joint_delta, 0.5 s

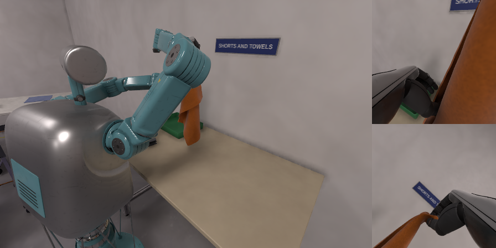R joints 2 141 50 108 71 -64 78, 533 -244 1388, 69 -16 -71, 69 -15 71, 2, tips 16 41 122, 16 60 125, 4 57 124. L joints 113 -7 -83 75 49 -77 129, 587 -180 1144, 33 -63 -71, -89 -46 0, 34, tips 15 -22 124, 21 -71 125, 4 -71 126. Torso joints 253. Base. Camera -251 -618 1438, 80 42 -42, 47 -88 2

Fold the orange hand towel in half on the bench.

R500500500500499500501498t502520490i504479491m500492497 L494513446533491508565494t500497500i500501500m500501499 B500500500
